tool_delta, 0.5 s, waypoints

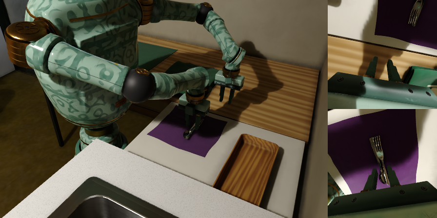R 118 639 828, 0 100 0, 86 0 -51, 28. L 273 607 965, -1 100 1, -86 -1 51, 28. Base. Camera 1455, 0 56 83, 100 0 0

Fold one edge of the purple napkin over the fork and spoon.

R449559496501500500500 L560483525499500500500 B500500500
